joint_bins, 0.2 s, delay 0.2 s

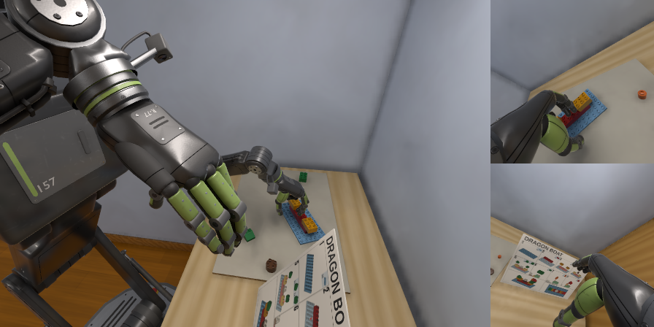R joints 107 27 -72 106 -105 103 -105, 463 -59 438, 0 0 -100, 100 0 0, 96, tips 15 -12 123, 21 106 124, 4 106 125, -13 107 122, -28 104 102. L joints 14 25 -2 105 5 -87 35, 498 362 88, 0 -1 -100, -85 -52 0, 45, tips 14 -17 124, 24 -77 125, 6 -77 125, -10 -40 64, -22 -40 56. Torso joints 443. Base. Camera 611 -230 648, -35 77 -54, 91 41 -1

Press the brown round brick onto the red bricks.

128 128 128 128 128 128 128 255 128 128 128 128 128 128 128 128 128 128 128 128 128 128 128 128 121 110 132 126 131 127 120 128 128 128 128 128 128 128 128 128 128 128 128 128 128 129 128 128 128 128
